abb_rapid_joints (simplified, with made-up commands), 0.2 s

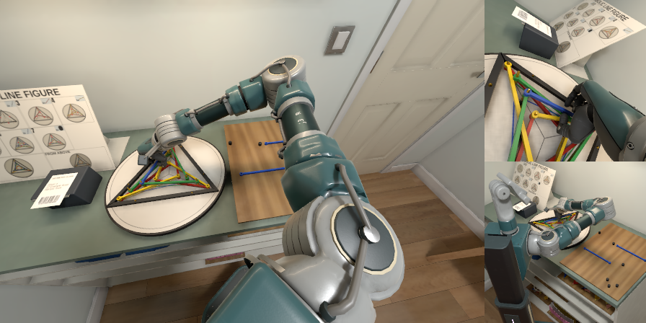R joints 99 47 -115 105 56 -37 55, 596 -92 39, 9 6 -99, 90 42 11, 7, tips 17 30 106, 18 61 108, 7 43 69, -9 40 61, -21 38 55. Torso joints 621. Base. Head -45 51. Camera 107 -57 516, 44 -44 -78, -71 -71 0
MoveAbsJ [98.9,46.5,-115.5,104.7,55.5,-36.6,54.5], v10, fine, tool0;
g_MoveTo 7.0;
Set_thumb [17.1,30.2,106.5];
Set_index [18.1,61.2,108.0];
Set_middle [6.7,43.2,68.6];
Set_ring [-9.4,39.9,60.6];
Set_little [-21.1,37.7,55.4];
Set_torso [621.1];
Set_base [0.0,0.0,0.0];
Set_head [-44.9,51.1];

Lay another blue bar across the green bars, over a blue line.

g_MoveTo 5.6;
Set_thumb [17.7,31.8,106.5];
Set_index [18.0,61.9,108.1];
Set_middle [6.7,43.4,72.5];
Set_ring [-9.5,40.0,62.4];
Set_little [-20.9,38.8,58.2];
Set_base [-0.1,0.1,0.0];
Set_head [-44.8,51.1];
